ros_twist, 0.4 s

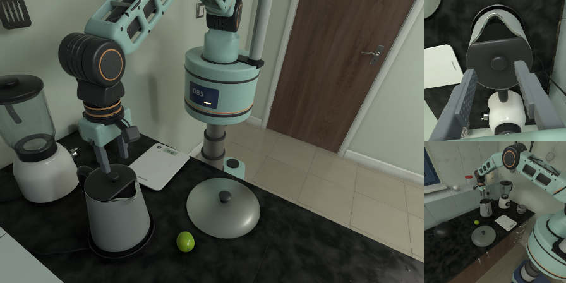R 737 125 284, 0 0 -100, 100 7 -1, 44. Camera 991 485 662, -72 -36 -60, -50 86 8

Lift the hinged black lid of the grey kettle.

twist: {linear: {x: 0.005, y: -0.008, z: -0.006}, angular: {x: 0.01, y: 0.01, z: -0.02}}
gripper: {position: 0.044}
